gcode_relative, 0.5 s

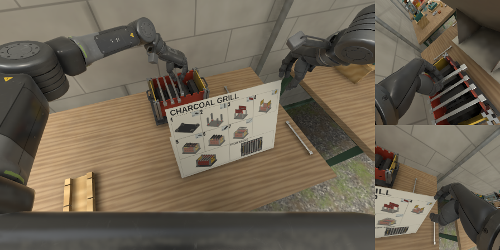R 441 -300 1103, 0 0 -100, 100 -9 0, 40, tips 15 19 124, 24 75 126, 6 74 125, -10 40 66, -22 39 60. L 588 38 976, -1 0 -100, -25 97 0, 4, tips 15 -35 124, 24 -54 125, 6 -54 125, -10 -43 56, -22 -42 51. Base. Head 0 58. Camera 63 -2 1456, 53 0 -85, 0 -100 0

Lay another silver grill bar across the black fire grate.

T1 G91 G1 X-0.3 Y0.3 Z0.2 A0.0 B0.0 C0.0 S40.4
T2 G91 G1 X13.1 Y-6.7 Z-26.8 A0.1 B0.2 C2.2 S0.0
